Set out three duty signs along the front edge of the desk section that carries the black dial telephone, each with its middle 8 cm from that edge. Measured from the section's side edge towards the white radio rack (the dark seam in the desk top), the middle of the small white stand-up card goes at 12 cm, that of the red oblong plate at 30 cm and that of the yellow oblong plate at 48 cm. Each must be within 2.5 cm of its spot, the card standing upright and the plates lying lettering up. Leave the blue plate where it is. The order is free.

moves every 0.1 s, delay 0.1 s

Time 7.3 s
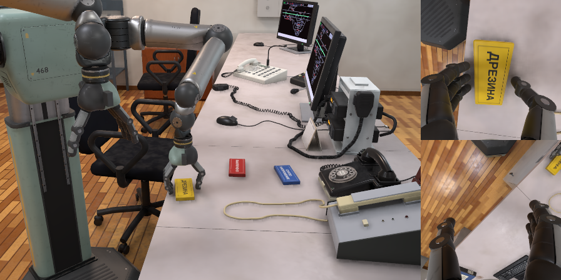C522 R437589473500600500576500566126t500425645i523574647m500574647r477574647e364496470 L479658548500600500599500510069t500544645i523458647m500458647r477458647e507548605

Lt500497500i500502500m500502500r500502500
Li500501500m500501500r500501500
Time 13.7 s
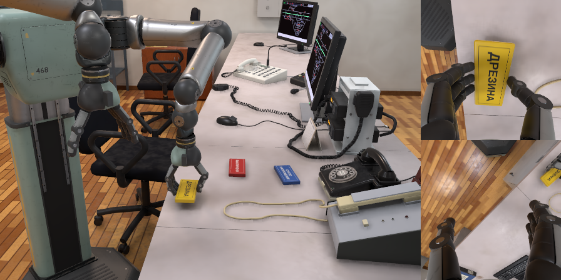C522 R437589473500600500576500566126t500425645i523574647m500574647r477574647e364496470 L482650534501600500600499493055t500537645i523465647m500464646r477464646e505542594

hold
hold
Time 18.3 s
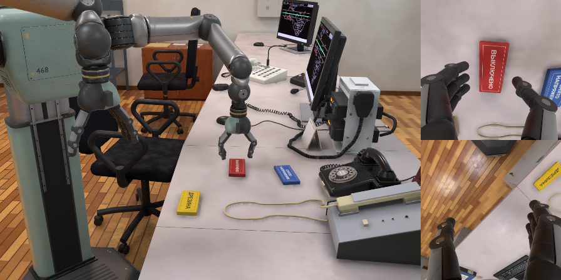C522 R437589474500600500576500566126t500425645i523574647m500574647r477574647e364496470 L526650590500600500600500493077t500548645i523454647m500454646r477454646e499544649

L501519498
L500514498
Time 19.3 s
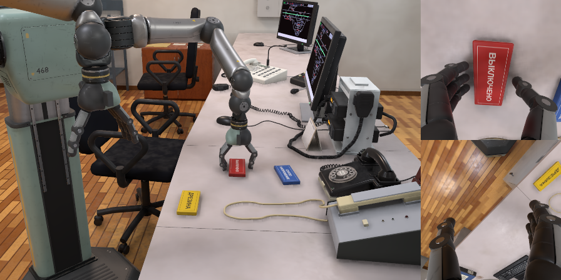C522 R437589473500600500576500566126t500425645i523574647m500574647r477574647e364496470 L526658589500600500600500493076t500548645i523454647m500454646r477454646e500546646

Lt500489500i500510500m500510500r500511500
Lt500497500i500501500m500501500r500501500
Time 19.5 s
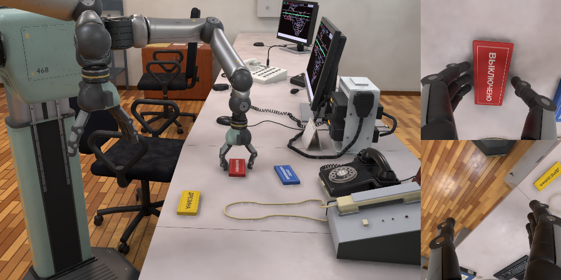C522 R437589473500600500576500566126t500425645i523574647m500574647r477574647e364496470 L526658589500600500600500493066t500543645i523460647m500459646r477460646e500546646

Lt500496500i500502500m500502500r500502500
Lt500491499i500505500m500505500r500504500
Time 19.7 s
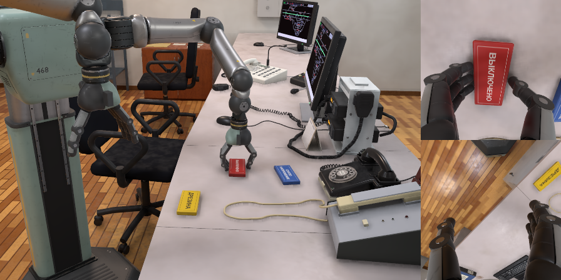C522 R437589473500600500576500566126t500425645i523574647m500574647r477574647e364496470 L526658589500600500600500493063t500541645i523461647m500461646r477461646e500546646

Lt500486498i500509499m500509499r500508499
Lt500499500i500501500m500501500r500501500
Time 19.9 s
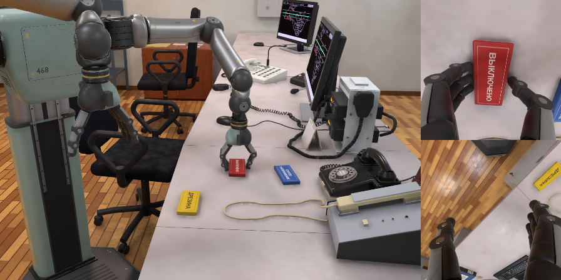C522 R437589473500600500576500566126t500425645i523574647m500574647r477574647e364496470 L526658589500600500600500493058t500538645i523462647m500462646r477462646e500546646

Lt500498500i500501500m500501500r500501500
Lt500493499i500503500m500503500r500503500
Lt500487498i500507500m500506500r500506500
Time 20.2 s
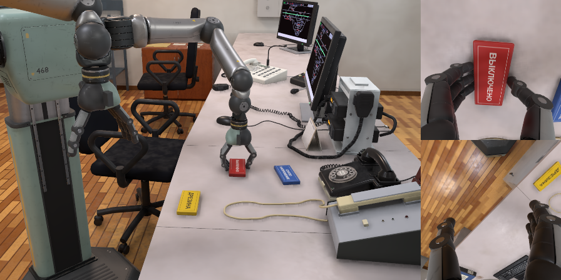C522 R437589473500600500576500566126t500425645i523574647m500574647r477574647e364496470 L526658589500600500600500493056t500537645i523463647m500463647r477463646e500546646

Lt500486497i500507499m500507499r500507499
L498496500t500486497i500508499m500508499r500507499
L498490500r500508499
L499484500t500486498
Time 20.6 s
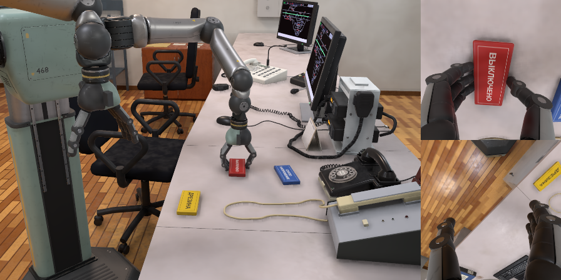C522 R437589473500600500576500566126t500425645i523574647m500574647r477574647e364496470 L526657589500600500600500493055t500536644i523463647m500463647r477463646e500545647

L499479500
L498480500
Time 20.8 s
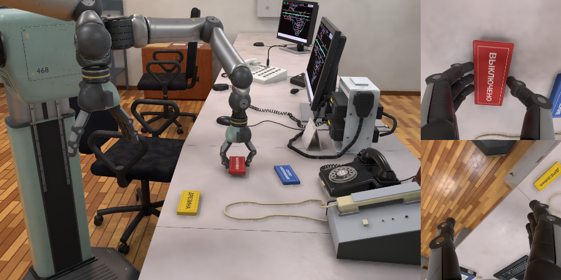C522 R437589473500600500576500566126t500425645i523574647m500574647r477574647e364496470 L526655589500600499600500493055t500536644i523463647m500463647r477463646e500545648

L499484500
L499490500
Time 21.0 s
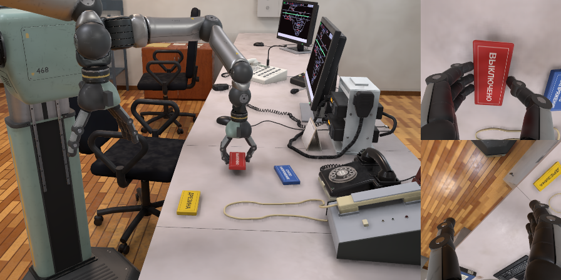C522 R437589473500600500576500566126t500425645i523574647m500574647r477574647e364496470 L526650589500600499600500493055t500536645i523463647m500463647r477463646e499544649

hold
hold
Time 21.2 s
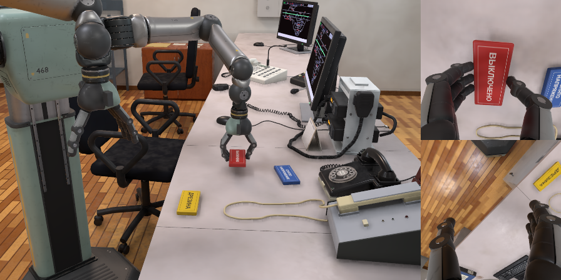C522 R437589473500600500576500566126t500425645i523574647m500574647r477574647e364496470 L526648589500600500600500493055t500536645i523463647m500463647r477463646e499544650

hold
L490500496
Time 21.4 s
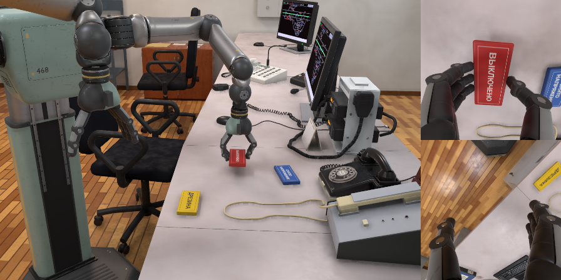C522 R437589473500600500576500566126t500425645i523574647m500574647r477574647e364496470 L526648589500600500600500493055t500536645i523463647m500463647r477463646e499544650

L480500492
L470501487
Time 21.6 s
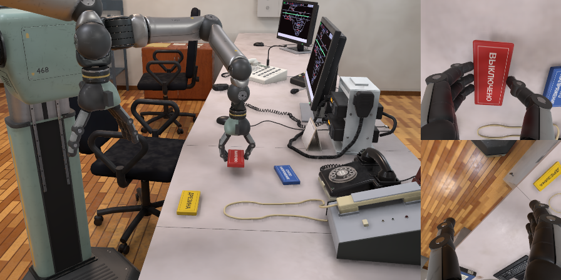C522 R437589474500600500576500566126t500425645i523574647m500574647r477574647e364496470 L524648588500600500600500493055t500536645i523463647m500463647r477463646e499544650

L462502483
L456503480
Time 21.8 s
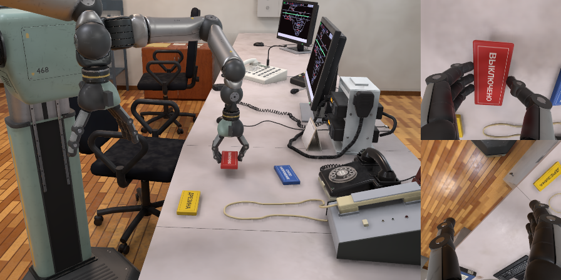C522 R437589473500600500576500566126t500425645i523574647m500574647r477574647e364496470 L515649584500600500600500493055t500536645i523463647m500463647r477463646e499544648

L453504479
L453504479
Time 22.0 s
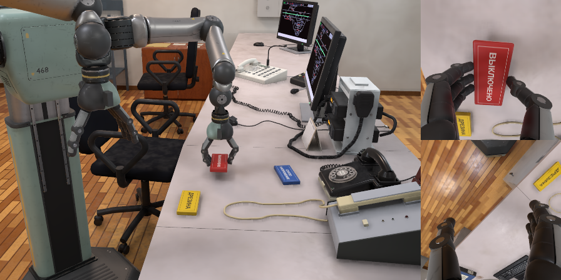C522 R437589473500600500576500566126t500425645i523574647m500574647r477574647e364496470 L504650579500600500600500493055t500536645i523463647m500463647r477463646e501545645

L456504480501501500500
L463510484e510502470
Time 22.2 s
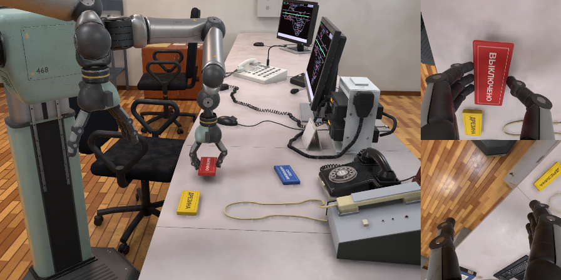C522 R437589473500600500576500566126t500425645i523574647m500574647r477574647e364496470 L497651576500600500600500493055t500536645i523463647m500463647r477463646e502545642

L473515489
L485516494
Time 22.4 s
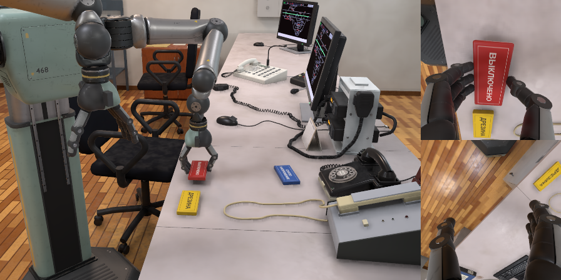C522 R437589473500600500576500566126t500425645i523574647m500574647r477574647e364496470 L489655572501600501600500492055t500536645i523463647m500463647r477463646e505546633

L494514498
L499507500
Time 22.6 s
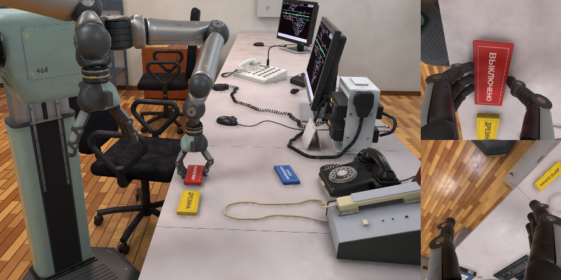C522 R437589473500600500576500566126t500425645i523574647m500574647r477574647e365496470 L487658571500600501600500492055t500536645i523463647m500463646r477463646e505548631

hold
hold
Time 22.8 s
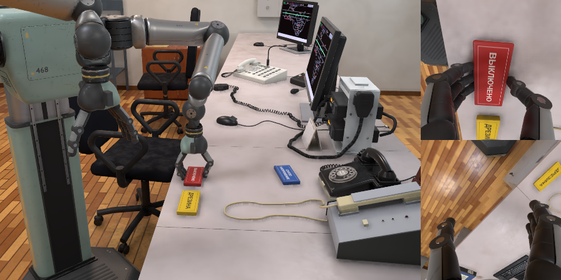C522 R437589474500600500576500566126t500425645i523574647m500574647r477574647e365496470 L487658571500600500600500492055t500536645i523464647m500464646r477464646e505548632

hold
Lt500490498i500506499m500506499r500505499
Lt500497500i500502500m500502500r500502500
Lt500501500i500499500m500499500r500499500
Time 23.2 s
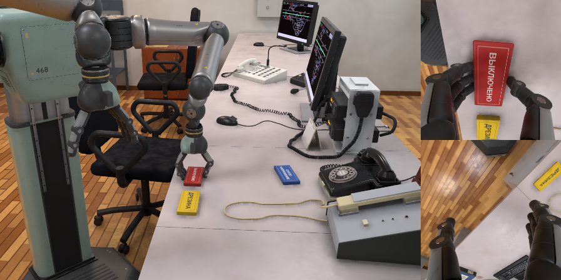C522 R437589473500600500576500566126t500425645i523574647m500574647r477574647e365496470 L487658571500600500600500492057t500537645i523463647m500463646r477463646e505548632

hold
Lt500501500i500499500m500499500r500499500
L499498501t500501500i500499500m500499500r500499500
L499489501t500503500i500497500m500497500r500496500
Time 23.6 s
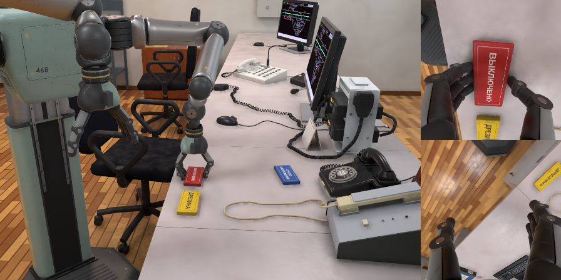C522 R437589473500600500576500566126t500425645i523574647m500574647r477574647e365496470 L487659571500600500600500492059t500538645i523462647m500462646r477462646e505548632

L501479501t500508500i500493500m500493500r500493500
L507469505500500499500t500508500
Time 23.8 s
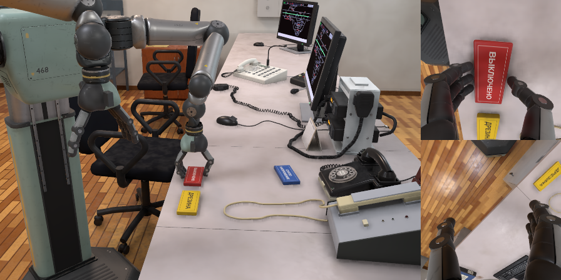C522 R437589473499600500576500566126t500425645i523574647m500574647r477574647e365496470 L487656572500600500600500492061t500539645i523461647m500461646r477461646e505547632

L515465511500500498500i500496500m500496500r500496500
L528472520500500497500t500503500
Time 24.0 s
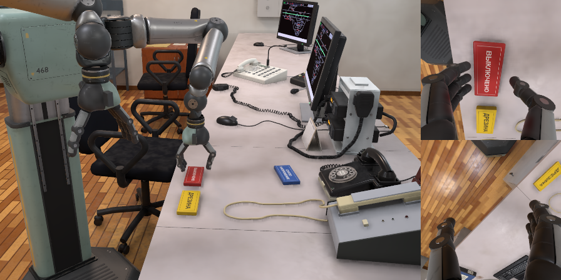C522 R437589473500600500576500566126t500425645i523574647m500574647r477574647e364496470 L491647574502600500600498492072t500545645i523456647m500456646r477456646e503544639

L538484528500500496500
L543489531500500495500
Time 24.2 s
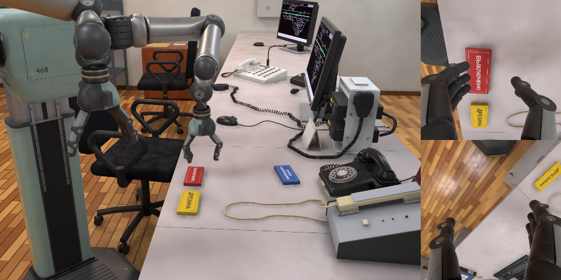C522 R437589473500600500576500566126t500425645i523574647m500574647r477574647e364496470 L500643580504600500600496492072t500546645i523456647m500456646r477456646e500544647

L543489531500500495500
L542489530500500495500
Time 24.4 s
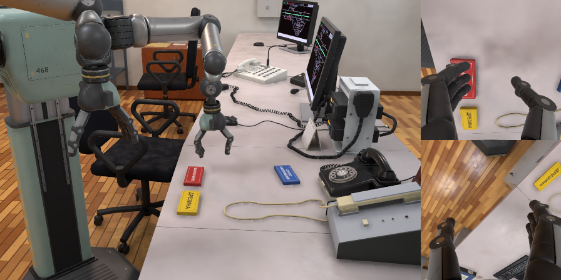C522 R437589474500600500576500566126t500425645i523574647m500574647r477574647e364496470 L510641586508600499599492492073t500546645i523456647m500456646r477456646e496544655

L542489530500500494500
L543489530500500494500
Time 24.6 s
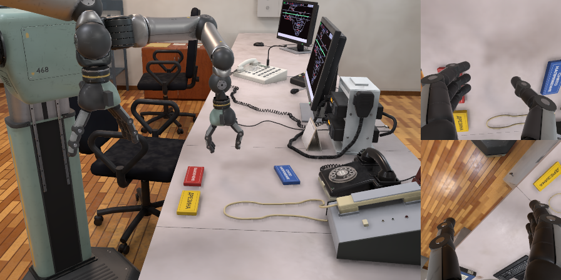C522 R437589473500600500576500566126t500425645i523574647m500574647r477574647e364496470 L519639593512599499599488492073t500546645i523456647m500456646r477456646e493545661

L543489530500500494500
L543489531500500495500
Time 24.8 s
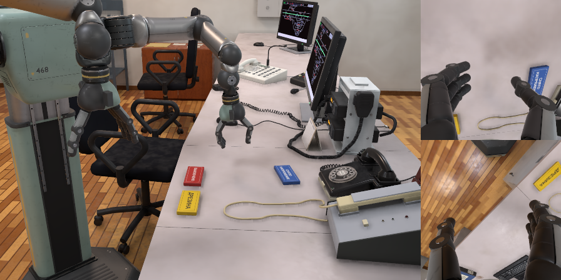C522 R437589473500600500576500566126t500425645i523574647m500574647r477574647e364496470 L530636599516599499598484492073t500546645i523456647m500456646r477456646e490546664

L542490531500500495500
L543489531499499494500
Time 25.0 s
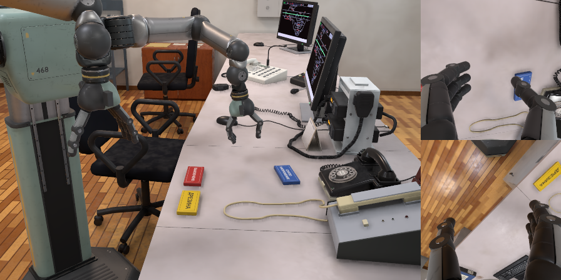C522 R437589474500600500576500566126t500425645i523574647m500574647r477574647e364496470 L539634606519598499598481492073t500546645i523456647m500456646r477456646e488546667

L543489531499499494500e494503506
L543489531500500494500e497503502
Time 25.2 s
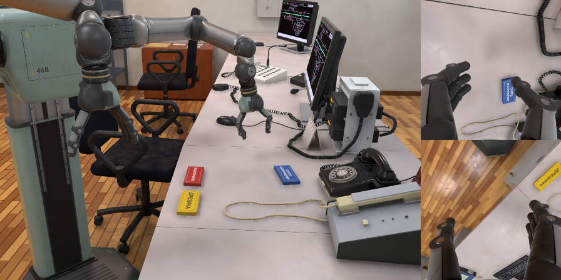C522 R437589473500600500576500566126t500425645i523574647m500574647r477574647e364497470 L549632613522597498597477493073t500546645i523456647m500456646r477456646e486547669

L543489530500500494500e501501498
L542490530500500494500e503498496
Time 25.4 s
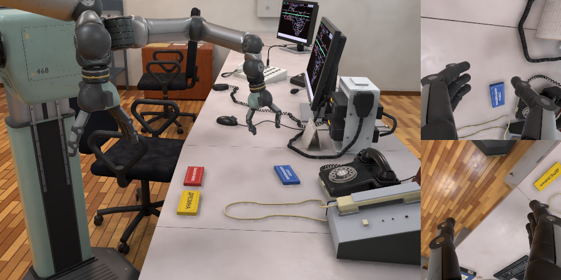C522 R437589474500600500576500566126t500425645i523574647m500574647r477574647e364497470 L559630619526596498596474493073t500546645i523456647m500456646r477456646e486547669

L543491530500500494500e505498494
L544492531500500494500
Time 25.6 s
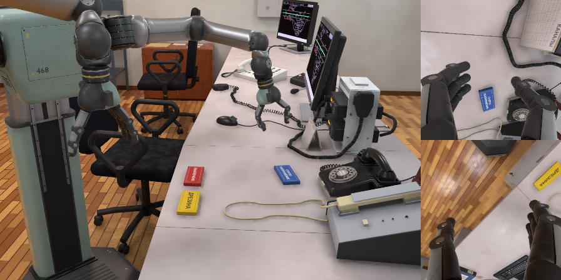C522 R437589473500600500576500566126t500425645i523574647m500574647r477574647e364496470 L569628626530595497595470493073t500546645i523456647m500456646r477456646e487546668

L543493531500500494500
L543494531500500494500
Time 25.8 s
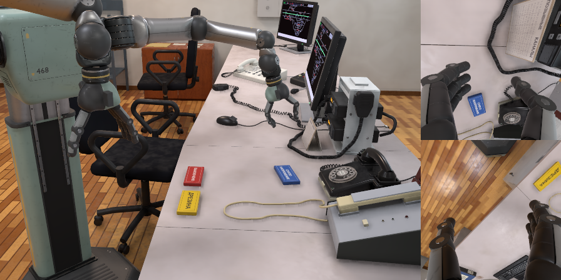C522 R437589473500600500576500566126t500425645i523574647m500574647r477574647e364497470 L579627633533594497594466493073t500546645i523456647m500456646r477456646e489546666

L543496530500500494500
L542497529500500494500
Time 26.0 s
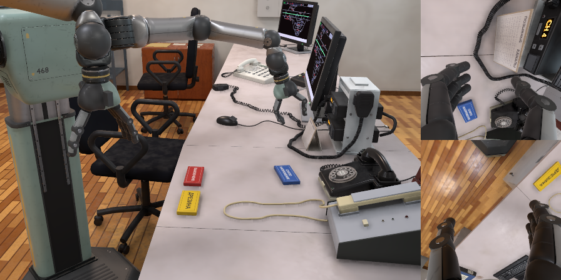C522 R437589474500600500576500566126t500425645i523574647m500574647r477574647e364497470 L589626640537593497593463493073t500546645i523456647m500456646r477456646e492545662

L538498527500499495500e519495468
L528498520500499496500
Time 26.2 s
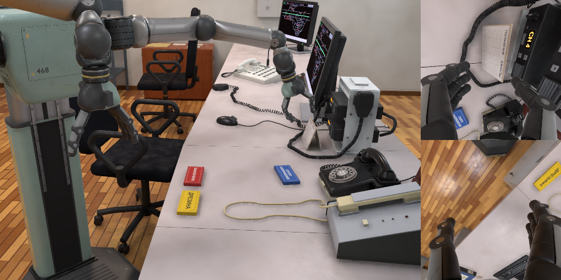C522 R437589473500600500576500566126t500425645i523574647m500574647r477574647e364496470 L598627646539592497592460493073t500546645i523456647m500456646r477456646e496544655

L520495513501500496500
L508498506501500498500
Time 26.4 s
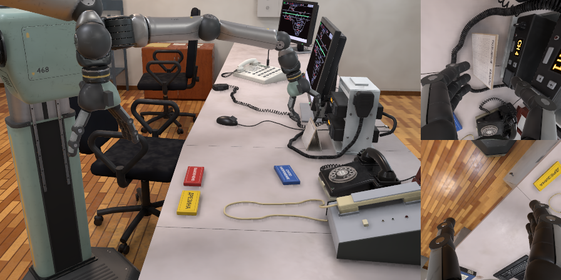C522 R437589473500600500576500566126t500425645i523574647m500574647r477574647e364496470 L603626649542591497591458493073t500546645i523456647m500456646r477456646e499544650

L501498501
hold
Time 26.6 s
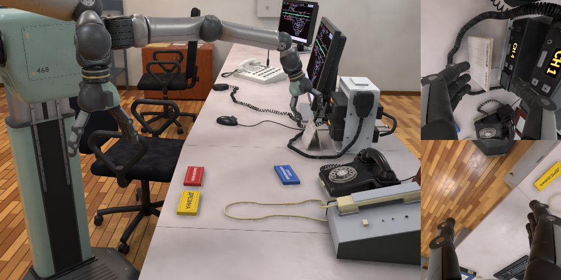C522 R437589473500600500576500566126t500425645i523574647m500574647r477574647e364496470 L604626649542591497590458493073t500546645i523456647m500456646r477456646e499544649

hold
hold
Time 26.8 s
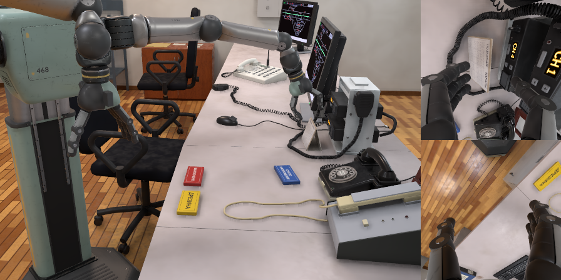C522 R437589473500600500576500566126t500425645i523574647m500574647r477574647e364496470 L604626649542591497590458493073t500546645i523456647m500456646r477456646e499544649

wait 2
L497498499
hold
